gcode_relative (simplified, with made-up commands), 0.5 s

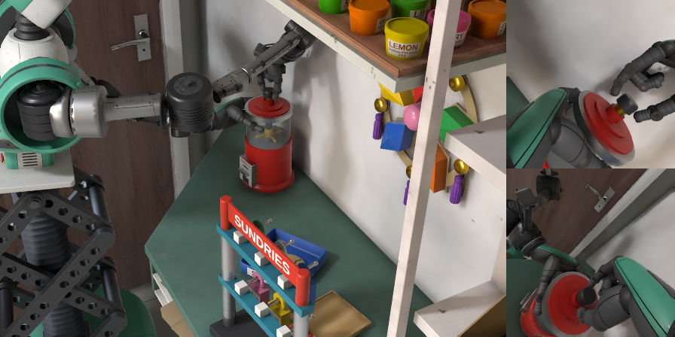R 572 -42 268, 0 1 -100, -28 96 1, 22, tips 15 21 125, 15 73 126, 6 44 74, -10 40 66, -21 39 60. L 566 -38 192, 84 -51 -16, -52 -85 0, 96, tips 15 15 122, 20 -111 121, 4 -109 125, -13 -108 121, -28 -103 103. Base. Camera 72 -1568 1147, 24 79 -57, 96 -29 0

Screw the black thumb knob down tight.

T1 G91 G1 X-0.5 Y0.1 Z-0.3 A0.1 B-0.1 C0.3 S22.5
T2 G91 G1 X0.0 Y0.0 Z0.0 A0.0 B0.0 C0.0 S94.6
